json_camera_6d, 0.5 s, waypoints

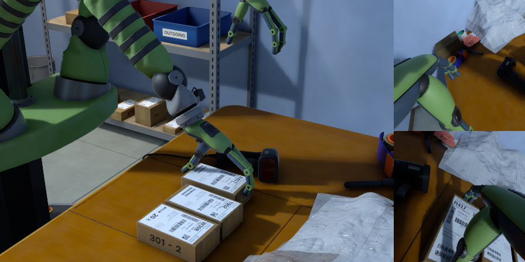R 41 116 1258, 1 90 44, 83 23 -50, 118, tips 15 -42 132, 23 126 134, 6 126 134. L 144 -226 1442, 1 90 43, -84 -23 49, 118, tips 15 27 141, 23 -110 144, 6 -110 144. Camera 685, -1 -90 -43
{"right": {"position": [0.041, 0.116, 1.258], "rotation": [0.551, -0.368, 0.749, 0.834, 0.234, -0.499], "gripper": 0.118, "thumb": [0.015, -0.042, 0.132], "index": [0.023, 0.126, 0.134], "middle": [0.006, 0.126, 0.134]}, "left": {"position": [0.144, -0.226, 1.442], "rotation": [-0.537, 0.369, -0.758, -0.843, -0.230, 0.486], "gripper": 0.118, "thumb": [0.015, 0.027, 0.141], "index": [0.023, -0.110, 0.144], "middle": [0.006, -0.110, 0.144]}}

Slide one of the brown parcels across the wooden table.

{"right": {"position": [0.031, 0.113, 1.265], "rotation": [0.552, -0.368, 0.749, 0.834, 0.234, -0.499], "gripper": 0.118, "thumb": [0.015, -0.015, 0.145], "index": [0.022, 0.104, 0.140], "middle": [0.006, 0.113, 0.136]}, "left": {"position": [0.144, -0.226, 1.442], "rotation": [-0.538, 0.370, -0.758, -0.843, -0.229, 0.487], "gripper": 0.118, "thumb": [0.015, 0.027, 0.141], "index": [0.023, -0.110, 0.144], "middle": [0.006, -0.110, 0.144]}}
